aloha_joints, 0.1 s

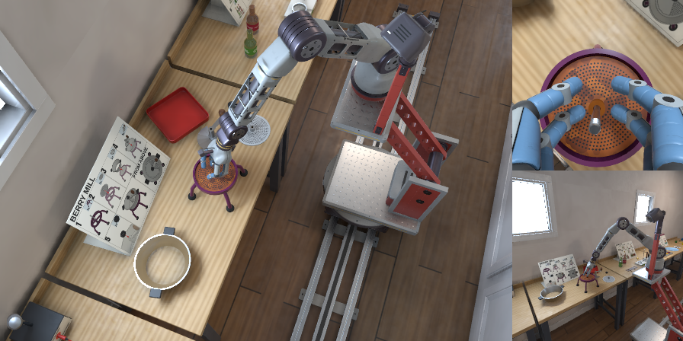R joints -48 48 99 1 8 89, 602 513 150, 28 32 -90, 75 -67 0, 31, tips 19 -24 147, 18 23 147, -18 23 146, -18 -23 146. Torso joints 596. Base. Camera 156 1130 1703, 17 -39 -91, -94 -35 -2
[-0.844, 0.834, 1.734, 0.011, 0.132, 1.562, 0.24, 0.019, -0.024, 0.147, 0.018, 0.023, 0.147, -0.018, 0.023, 0.146, -0.018, -0.023, 0.146, 0.596, 0.000, 0.000, 0.000]

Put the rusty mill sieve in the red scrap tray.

[-0.844, 0.867, 1.730, 0.014, 0.101, 1.559, 0.26, 0.019, -0.024, 0.147, 0.018, 0.024, 0.147, -0.018, 0.025, 0.147, -0.018, -0.024, 0.147, 0.596, 0.000, 0.000, 0.000]
